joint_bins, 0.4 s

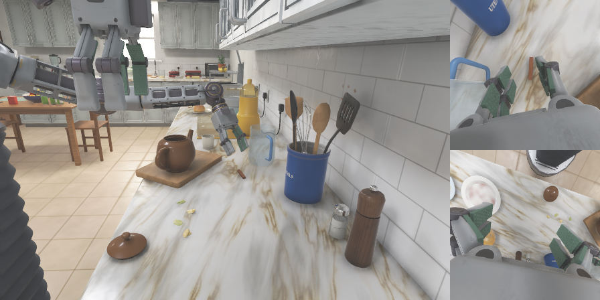R joints 113 41 -95 95 -72 98 -125, 564 -157 358, 0 0 -100, 0 100 0, 112. L joints 57 36 -33 46 -99 75 -73, 786 394 96, 36 -52 -78, -88 -47 -9, 50. Torso joints 453. Camera 686 -529 421, 6 94 -34, 100 -6 1

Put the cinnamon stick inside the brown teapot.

128 128 128 128 128 128 128 255 133 118 126 105 129 123 116 114 128
